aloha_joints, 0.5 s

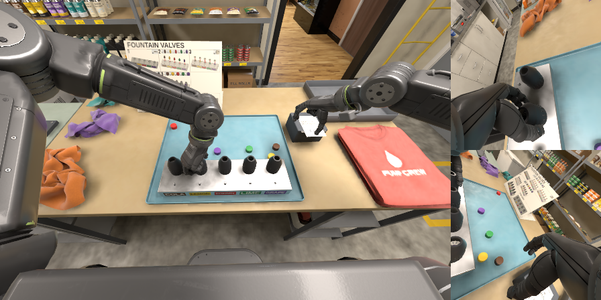R joints 122 74 -122 117 92 -49 9, 486 -266 175, 0 0 -100, 83 56 0, 65, tips 12 0 104, 20 78 106, 6 78 105, -8 34 56, -18 33 50. L joints 115 17 -125 111 115 -76 -157, 403 74 89, 17 -23 -96, 56 -78 29, 44, tips 20 -12 105, 19 -69 106, 3 -67 105, -8 -34 49, -18 -33 45. Torso joints 665. Base. Head -1 53. Camera 128 -3 527, 60 -1 -80, -2 -100 0
[2.010, 0.292, -2.187, 1.929, 2.009, -1.321, -2.735, 0.54, 0.020, -0.012, 0.105, 0.019, -0.069, 0.106, 0.003, -0.067, 0.105, -0.008, -0.034, 0.049, -0.018, -0.033, 0.045, 2.134, 1.286, -2.123, 2.046, 1.604, -0.857, 0.164, 0.81, 0.012, 0.000, 0.104, 0.020, 0.078, 0.106, 0.006, 0.078, 0.105, -0.008, 0.034, 0.056, -0.018, 0.033, 0.050, 0.665, 0.000, 0.000, 0.000, -0.024, 0.924]

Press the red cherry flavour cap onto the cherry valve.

[2.128, 0.318, -2.250, 1.732, 2.325, -1.390, -2.569, 0.61, 0.014, -0.008, 0.105, 0.020, -0.070, 0.106, 0.005, -0.070, 0.105, -0.008, -0.034, 0.055, -0.018, -0.033, 0.049, 2.132, 1.283, -2.123, 2.044, 1.604, -0.855, 0.165, 0.82, 0.012, 0.000, 0.104, 0.020, 0.079, 0.105, 0.006, 0.079, 0.105, -0.008, 0.034, 0.056, -0.018, 0.033, 0.050, 0.665, 0.000, 0.000, 0.000, -0.024, 0.924]
